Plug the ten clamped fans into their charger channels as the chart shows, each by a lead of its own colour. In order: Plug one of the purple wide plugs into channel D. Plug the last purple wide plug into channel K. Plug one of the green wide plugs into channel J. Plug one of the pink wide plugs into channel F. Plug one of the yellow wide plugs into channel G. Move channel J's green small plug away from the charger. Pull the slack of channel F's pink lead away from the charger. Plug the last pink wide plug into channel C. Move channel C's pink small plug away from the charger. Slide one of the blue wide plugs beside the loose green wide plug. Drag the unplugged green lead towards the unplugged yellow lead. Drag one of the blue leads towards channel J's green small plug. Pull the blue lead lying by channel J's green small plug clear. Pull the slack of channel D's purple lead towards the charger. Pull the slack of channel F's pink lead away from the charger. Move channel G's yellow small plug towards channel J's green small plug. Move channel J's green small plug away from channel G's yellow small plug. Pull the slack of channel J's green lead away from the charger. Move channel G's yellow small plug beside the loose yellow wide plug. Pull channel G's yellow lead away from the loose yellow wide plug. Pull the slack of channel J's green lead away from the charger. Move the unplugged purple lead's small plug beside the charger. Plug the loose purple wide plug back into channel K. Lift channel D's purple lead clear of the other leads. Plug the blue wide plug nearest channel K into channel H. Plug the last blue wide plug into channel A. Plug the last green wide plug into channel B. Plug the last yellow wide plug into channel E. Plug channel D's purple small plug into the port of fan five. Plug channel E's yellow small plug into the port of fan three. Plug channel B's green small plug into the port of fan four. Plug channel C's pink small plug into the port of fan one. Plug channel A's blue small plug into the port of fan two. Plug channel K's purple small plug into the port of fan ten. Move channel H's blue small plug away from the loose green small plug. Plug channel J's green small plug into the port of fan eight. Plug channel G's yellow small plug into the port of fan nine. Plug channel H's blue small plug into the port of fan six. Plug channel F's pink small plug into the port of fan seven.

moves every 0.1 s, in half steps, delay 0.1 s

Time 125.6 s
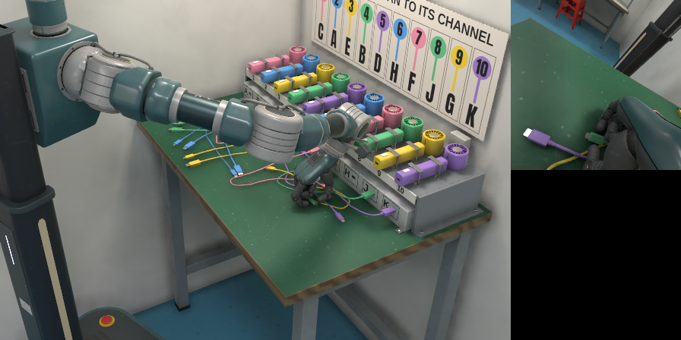C533 R536723551505600493406502466011t517529606i517566608m506544574r490540566l479540559e509647509

Ri501495500
Rt500502500i500495500
Rt500502500i500495500
Rt500502500i500495500
Rt500504500i501495500
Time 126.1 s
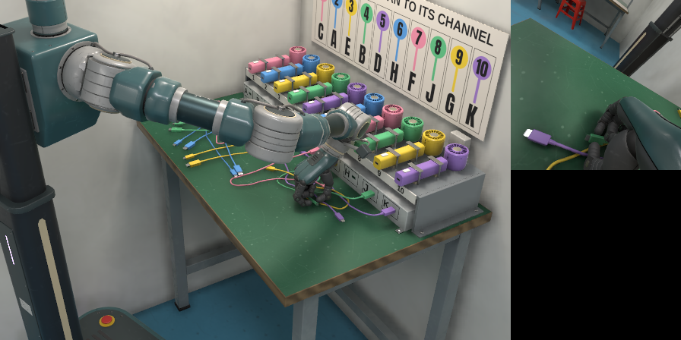C533 R536723551505600493406502467004t517532607i518558608m506544574r490540566l479540559e509647508

Rt500504500i500500499
Rt500504500
Rt501506496i501492496m500500499r500500499l500500499
Rt502513492i503485492m500500497r500500497l500500497
Rt502518487i504481487
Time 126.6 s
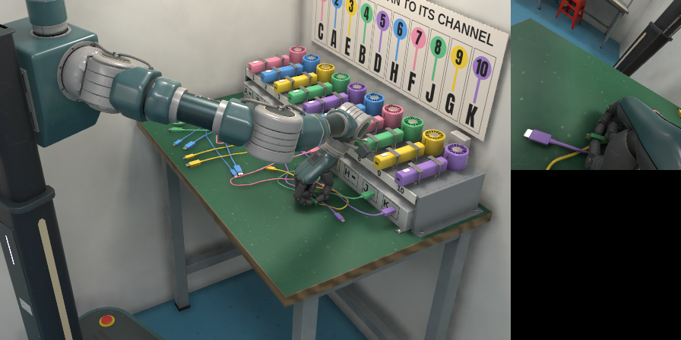C533 R536723551505600493406502467000t518536606i519556607m506544574r490540566l479540559e509647508

Ri504482487m500500497r500500497l500500498
Rt502518489i504482488m500500497r500500497l500500498
R496496499t502517490m500500497l501501498
R491488497500502500500i504481487m500500497r500500497l501501498
R483484493498514501500t502518489m500500497r500500497l500501498
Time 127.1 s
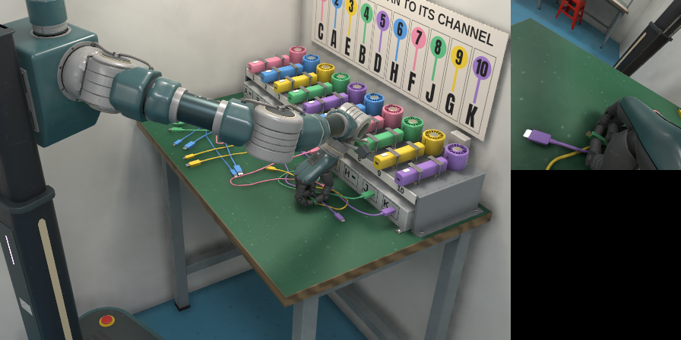C533 R536723551505600493406502466000t518538605i519554607m506544569r490540561l479540555e509647508

R471484486496534499500
R463490480493552498500m500500497r499501497l500500498
R458492479493560496500
R457496482493562498500
R456498486496564499500i504481486m500501498r500501499l500501499
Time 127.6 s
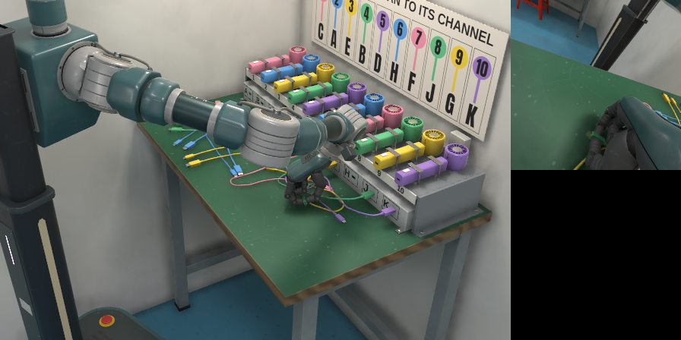C533 R529720548503599487400503498000t518538605i519553608m506544564r490541557l479541552e506644499

R454502487496564499500
R454504487496564499500
R461508489498554501500r500502499
R475514493500538500500
R487516498500522500500
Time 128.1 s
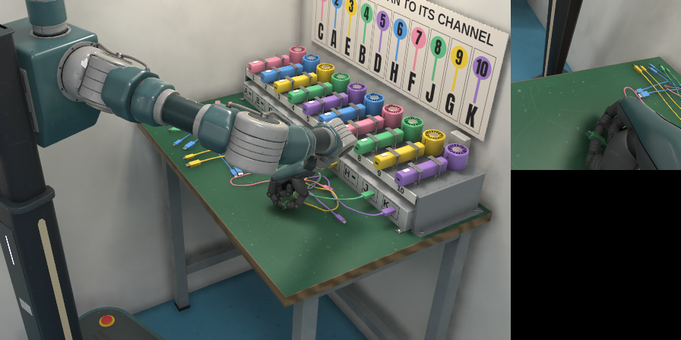C533 R519721544496598483412505546000t518538605i519553608m506545562r490542556l478542551e500639485

R494510500
hold
hold
hold
Rt501510495i502489494
Rt500499500i500499500
